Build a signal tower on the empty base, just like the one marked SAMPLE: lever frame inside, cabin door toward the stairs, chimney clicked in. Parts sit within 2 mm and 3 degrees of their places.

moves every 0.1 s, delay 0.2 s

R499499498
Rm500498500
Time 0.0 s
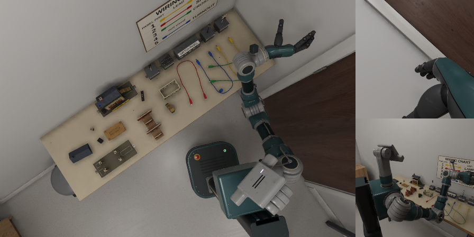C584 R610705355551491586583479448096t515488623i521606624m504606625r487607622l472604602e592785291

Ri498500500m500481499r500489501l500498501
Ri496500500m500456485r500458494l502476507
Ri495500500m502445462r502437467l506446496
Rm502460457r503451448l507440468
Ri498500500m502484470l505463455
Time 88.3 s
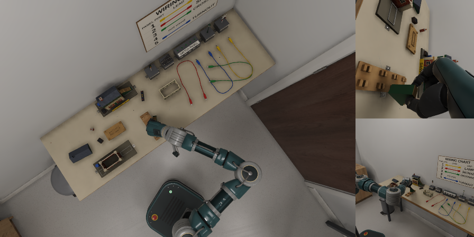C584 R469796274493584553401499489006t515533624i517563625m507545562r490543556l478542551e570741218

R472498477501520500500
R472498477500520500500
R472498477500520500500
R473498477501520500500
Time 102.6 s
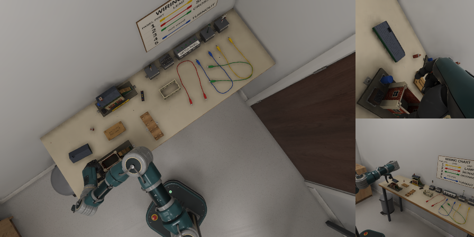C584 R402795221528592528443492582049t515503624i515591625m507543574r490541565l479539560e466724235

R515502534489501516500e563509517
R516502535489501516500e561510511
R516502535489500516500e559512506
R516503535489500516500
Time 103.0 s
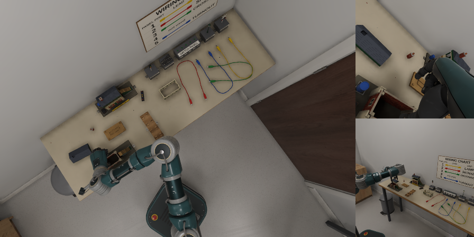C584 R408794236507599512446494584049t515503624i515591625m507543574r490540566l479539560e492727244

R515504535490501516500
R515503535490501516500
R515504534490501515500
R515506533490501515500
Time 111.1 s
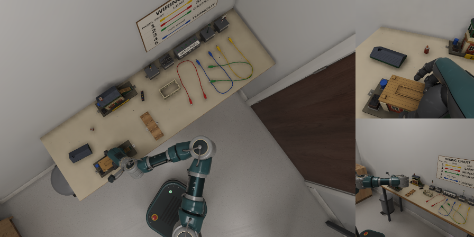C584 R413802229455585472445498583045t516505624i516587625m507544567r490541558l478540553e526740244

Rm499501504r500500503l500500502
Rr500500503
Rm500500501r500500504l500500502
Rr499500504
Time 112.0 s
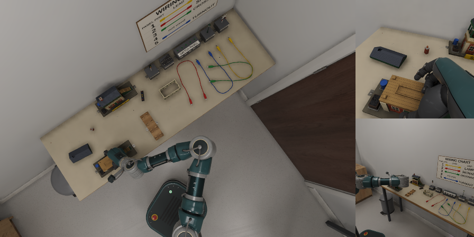C584 R413802229455585472445498583045t515505624i516587625m506543574r490540568l479539560e526740244

Rr501500498
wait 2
R500491499
R501482500500501500500
R503478504500505501500
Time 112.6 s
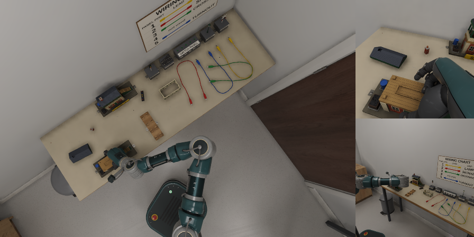C584 R413802229455585472445498583045t515505624i516587625m506543574r490540566l479539560e526740244

R507480509500509501500t500502500i500497500
R510485515500514501500t500508500i500491500
R512491520500517500500t500511500i500488500
R513497522500519500500t500511500i500488500
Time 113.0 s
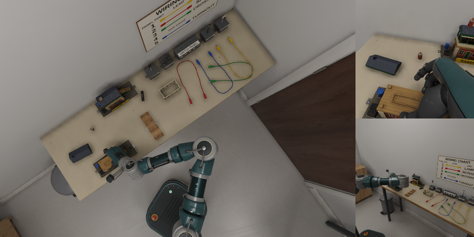C584 R415793232452584476452497588043t515506624i516586625m506543574r490540566l479539560e528739243

R514500522500519501500t500510500i500490500
R514502522500519501500t500509500i500495500
R514502522500519500500t500499500
R513502521500519500500t500505499i500491498m500500499r500500499l500500499e497498501
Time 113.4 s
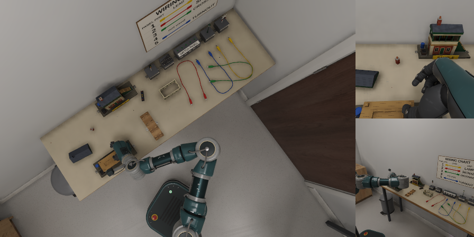C584 R420792242446584490478498597022t515520625i516571626m506543574r490540566l479539560e531739243

R513502521501519501500t500503500i500498500m500500501r499500500l499500500
R513502522501519501500t500507499i500495499m499500500l500500499
R513502522500520500500t499500500i500503501m500500501l500500501
R513502522500520500500t499500500i499502500
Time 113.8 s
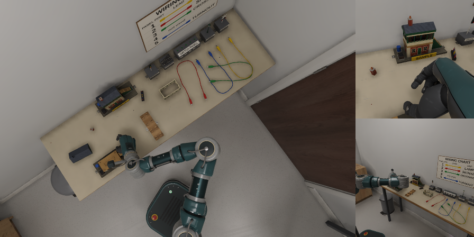C584 R424793251444583503501498600016t515524624i516566625m506543573r490540566l479539559e530739243

R513502522501519500500
R513502522501519500500
R512501522501519500500
R512502522501520500500
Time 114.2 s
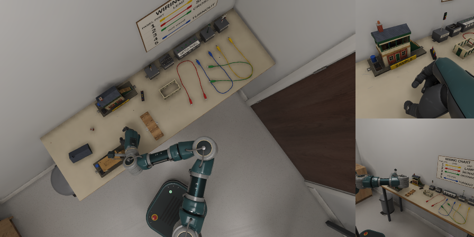C584 R431795263447583520532498595016t515525624i515568625m507543574r490540566l478539560e528739243

R512502521501520501500e489498503
R513502521501519501500
R512501522501519500500
R512502522501519500500
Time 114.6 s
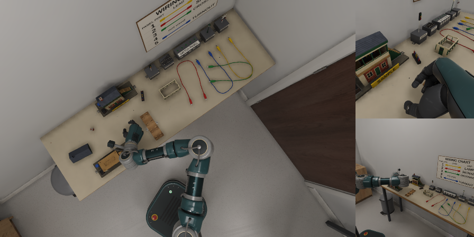C584 R436796273454582534557498582016t515525624i515568625m507543574r490540566l478539560e524740244

R512501523501519500500
R512501522501519500500
R512501522501520500500
R512502522501520500500
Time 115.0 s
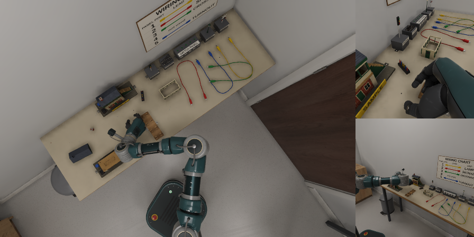C584 R441797284465581546577498563016t515525624i515568625m507543574r490540566l478539560e519740245

R512502523501519500500
R511502522501518501500e485502501
R511503521501517501500e483501501
R510503519501516500500
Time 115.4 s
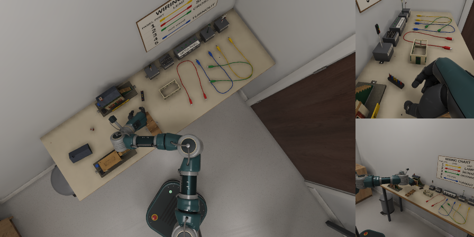C584 R446798293477581554591497542016t515525624i515568625m507543574r490540566l478539560e513742246

R508505516501514500500
R507507513501512500500
R506507511501509500500
R504508507501506500500e491512499
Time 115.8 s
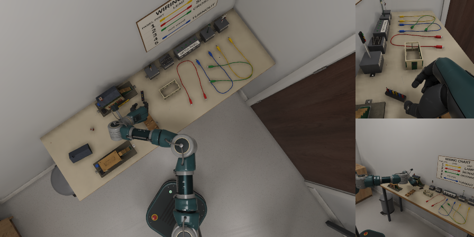C584 R451800302491580559598498518016t515525624i515568625m507543574r490540566l478539560e507742246

R503509503501504500500e493514499
R502507501e496511499
hold
R500499498500500500500
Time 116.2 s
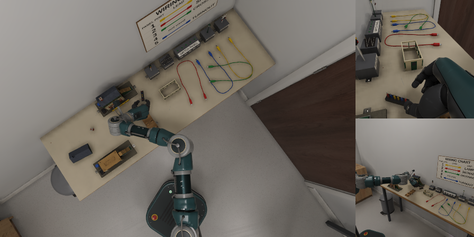C584 R452804305496580560599498510016t515525624i515568625m507543574r490540566l478539560e503746246

hold
R500499499
R499504502
R498509506500500501500
R498513508
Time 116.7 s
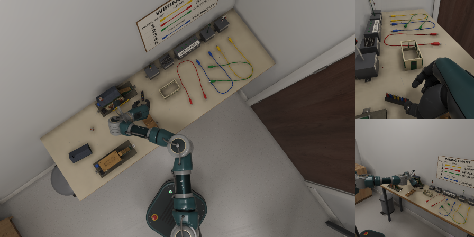C584 R453804305496580560600498509016t515525624i515568625m507543574r490540566l478539560e503747246

R498515509500500501500
R499515509
R499513508t500502500i500499500
R500509505t501502500l501500500
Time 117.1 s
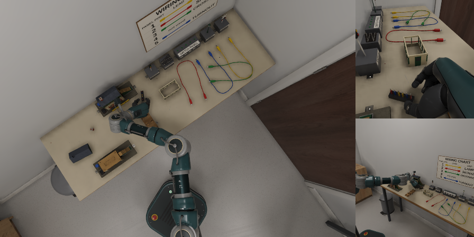C584 R452809308496580560600498509016t515525624i515568625m507543574r490540566l478539560e500750245

R500506503t501508499i501494499m500500498r500500498l501500498
Rt500502500i500498500m499500500r501500500l501500500
Rt500504499i500496499m500500499r501500500l500500499
Rt500498501i500501501m500500501r500500501l500500501
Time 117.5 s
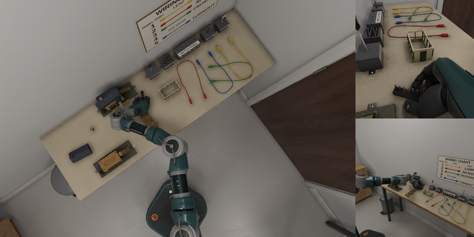C584 R451814312495580560600499509012t515528624i515566625m507543574r490540566l479539559e497752244

Rt500502501i500498501
Rt500502501i500498501
Rt500505500i500495500
Rt500506500i501494500
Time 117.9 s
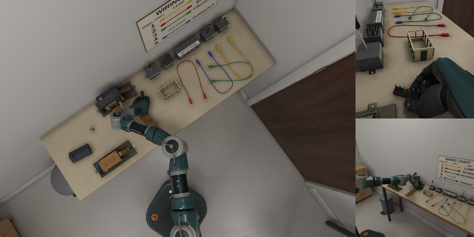C584 R451815312495580560600499509008t515530625i515564626m506543574r490540566l479539560e497752244

Rt500505500i501494500
Rt500502499i500497499
R500500499t500508497i501491497m500500499r500500498l500500499
Rt501515494i502486494m500500497r500500497l501500497
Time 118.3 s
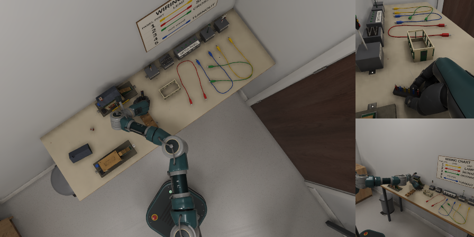C584 R451814312495580560600499509002t515534625i516560626m506543574r490540566l479539560e497752244

Rt501513496i502489496r500500497
Rm500500497r500500497l501501497
Rt500507498i501493498m500500497r500500497
Rm500500497r500500497l500500498
Rm500500497r500500497l500500498
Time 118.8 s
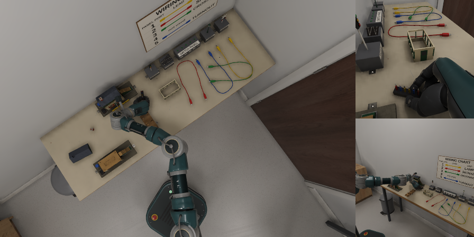C584 R451815312495580560600499509001t515535624i516559625m506543571r490540563l479539557e497752244

Rm500500497l500500498
hold
R500495498500499500500m500500497r500501498l500501498
R500487497
R499481494500496500500
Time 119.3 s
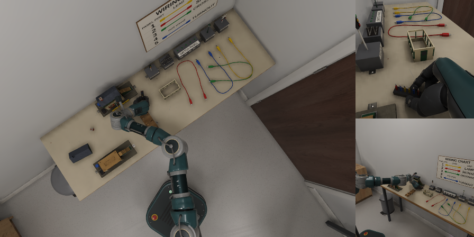C584 R451815312495580560600499509001t515535624i516560625m507544566r490540559l479540553e497752244

R496479487500492501500t501507498m500501499r500501499l500501499
R493482481500487501500e520488503
R492485476500484500500e522489502
R491489474500482500500e522492501
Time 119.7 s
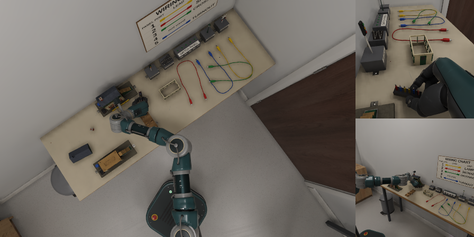C584 R450809310491580559599499516002t515535624i516560625m507544564r490541557l478541552e502750245

R490491473500481500500r499501500e521494500
R490493473500481500500t501508497i501492497
R490494473500481500500t501507498i501493498
R490494473500481500500
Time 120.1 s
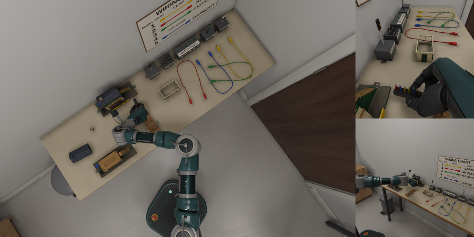C584 R445803298475580555590499543002t515535624i516559625m507545564r490542557l478542551e511746246

R490494473500480500500
R490494473499480500500
R490494473499481500500
R489493473500481501500
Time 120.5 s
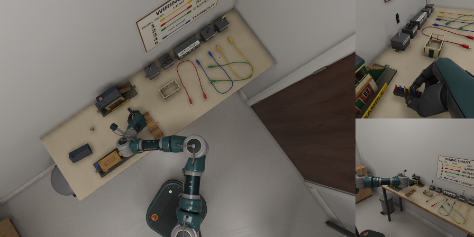C584 R440801287461580546575499566002t515535624i516560625m507545564r490542557l478542551e519744245

R489493473500481501500
R490493474500481500500
R490494474500481500500
R489494474500481501500
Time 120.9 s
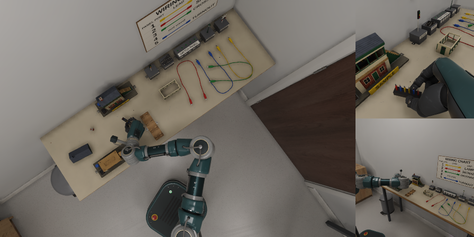C584 R436798276450580533554500584002t515535624i516560625m507545564r490542557l478542551e525743244

R489494474500481501500
R489493474500480500500
R489493474500480500500
R489493474500481501500t501508498i501492498
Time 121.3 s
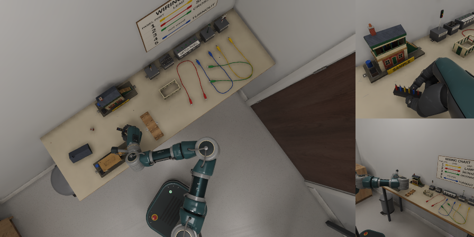C584 R431796265443580518530499596002t515535624i516560625m507545564r490542557l478542551e531742243

R489493474500481501500t501507498i501493498
R488493474500481500500
R488493474500481500500e506495499
R488494474499481500500e506494499
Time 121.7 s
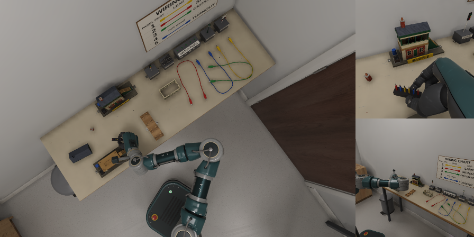C584 R426794254440580502502499600002t515535624i516560626m507545564r490542557l478542551e535741241

R489494474499481501500t500508498i501492497
R489494474500481501500t500507498m500500499r500501499
R489495475500481500500i501493498
R489496477500483500500t501508498
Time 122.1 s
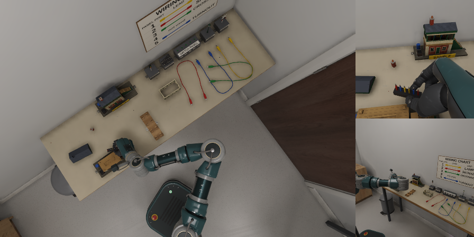C584 R421791243441580485475499597002t515535624i516559625m507545564r490542557l478542551e536740241

R490498480500485500500
R492501482500487501500
R493504485500490501500
R496508489500493500500
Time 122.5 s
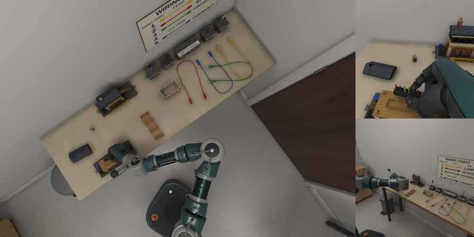C584 R417790235446580474455499589002t515535624i516560625m507545563r490543556l478542551e535740241

R497510493500495500500
R499509496
hold
hold
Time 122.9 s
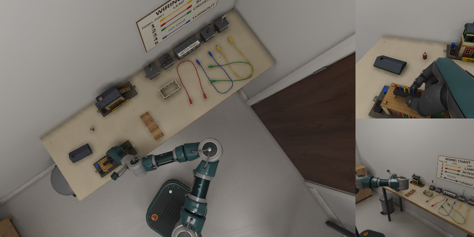C584 R415794230449580467444499583002t515535624i516560626m507545563r490543556l478542551e534740242

hold
R500501499
R500502499501501501500
R500504499501502501500
R501504498501502502500
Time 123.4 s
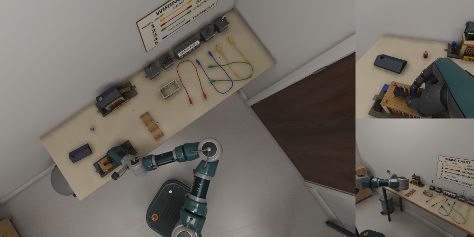C584 R415795230449580467445499583002t515535624i516560626m507545563r490543556l478542551e533741242

R501505498
R501505499
R500505499
R500505499
